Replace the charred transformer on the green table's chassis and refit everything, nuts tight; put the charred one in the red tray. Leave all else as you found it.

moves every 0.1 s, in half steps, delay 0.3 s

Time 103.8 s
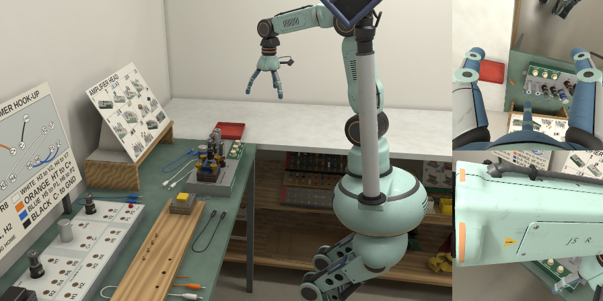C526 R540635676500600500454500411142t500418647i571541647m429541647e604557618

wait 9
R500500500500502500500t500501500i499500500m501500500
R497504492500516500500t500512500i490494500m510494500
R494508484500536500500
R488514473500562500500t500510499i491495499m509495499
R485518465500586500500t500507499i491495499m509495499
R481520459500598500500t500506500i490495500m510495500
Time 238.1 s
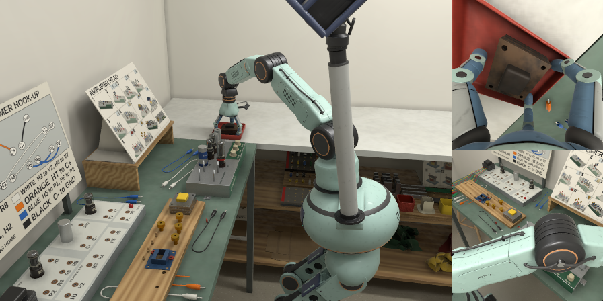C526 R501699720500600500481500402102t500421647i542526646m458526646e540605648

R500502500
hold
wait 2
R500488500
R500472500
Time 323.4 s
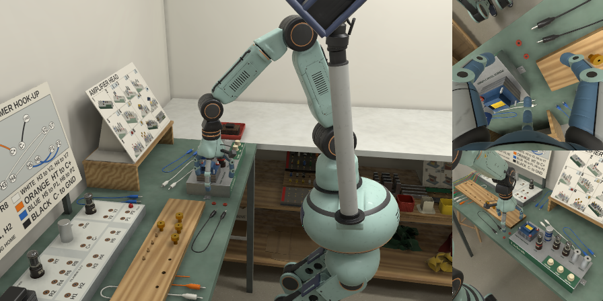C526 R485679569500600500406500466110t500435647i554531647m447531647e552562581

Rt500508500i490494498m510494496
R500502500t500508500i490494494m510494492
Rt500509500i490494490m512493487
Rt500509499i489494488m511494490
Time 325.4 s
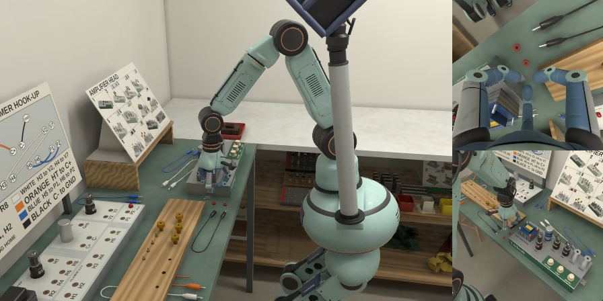C526 R485690569500600500406500466020t500480631i515508631m485509631e545565580

Ri501501500
hold
R500502500
R499512502
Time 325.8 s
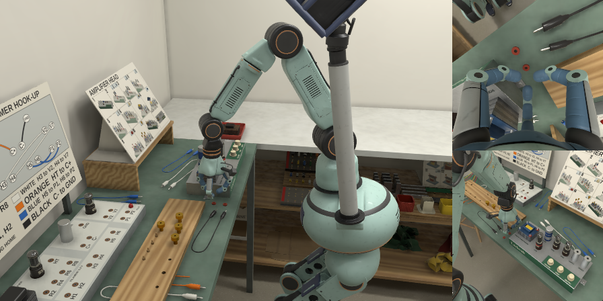C526 R485695569500600500406500466023t500480632i517509633m483510633e542566580

R501524503
R502536501
R502542501
R502534501
R502520501
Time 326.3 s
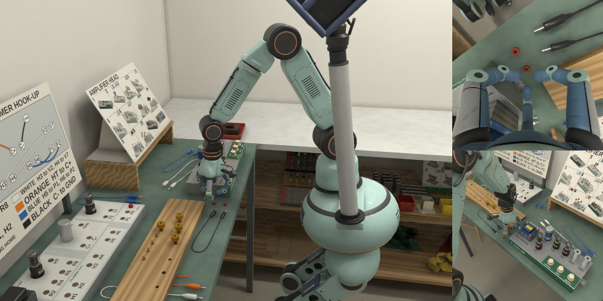C526 R485697569500600500406500466024t500480632i517510633m483510633e541567580

R502510501
hold
hold
hold
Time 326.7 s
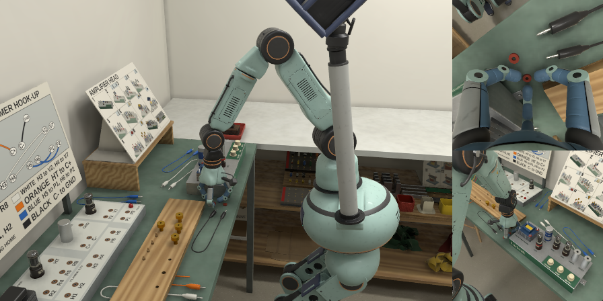C526 R486704569500600500406500466024t500480632i517510633m483510633e536570579

hold
R498502499
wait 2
Rt500505500i496498500m504498500
hold
Ri496497500m504498500
Rt500504500i496497500m504498500
Ri496497500m504498500
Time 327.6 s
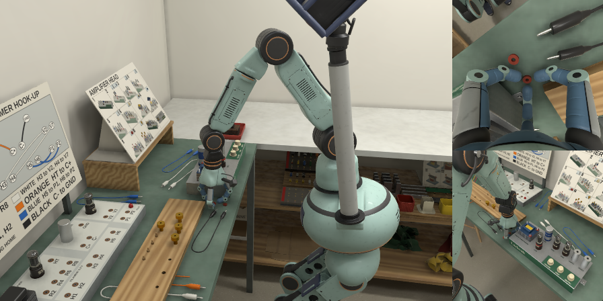C526 R486705569500600500406500466022t500481632i517510633m484509632e535571579

Rt500504500i496498500m504498500
Rt500499500i499500500m501500500
Rt500501498i496498497m503498497
Rt500502498m504498496
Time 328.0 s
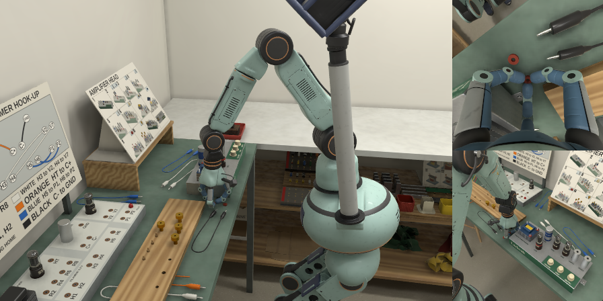C526 R486705569500600500406500466011t500487632i512506633m488507633e535571579

Ri496498497m504498497
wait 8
R500500500
R500496500
R500492500
R500488500
